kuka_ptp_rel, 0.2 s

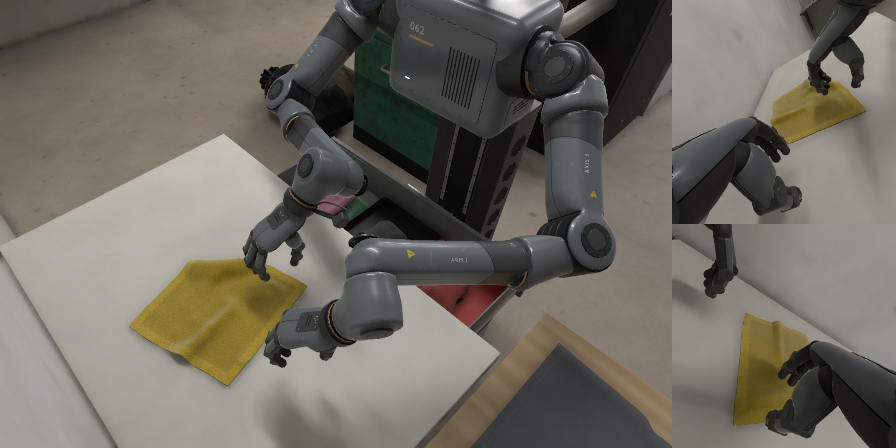R joints 40 24 -58 104 10 -97 84, 557 -11 189, 0 0 -100, 96 -29 0, 46, tips 17 15 124, 26 78 125, 6 78 125, -15 78 121. L joints 41 46 -32 90 75 -68 -25, 645 175 220, 0 -1 -100, -54 84 -1, 46, tips 17 -15 123, 26 -78 124, 6 -78 124, -15 -78 121. Torso joints 637. Base. Camera 872 490 953, -46 -49 -74, -73 69 0

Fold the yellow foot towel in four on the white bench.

R: PTP_REL {A1 0.51, A2 -4.38, A3 -1.22, A4 -4.18, A5 -2.58, A6 -3.32, A7 5.56}
R: GRIP(46.3)
L: PTP_REL {A1 -0.01, A2 0.01, A3 -0.01, A4 0.05, A5 -0.03, A6 0.00, A7 0.04}
L: GRIP(46.2)
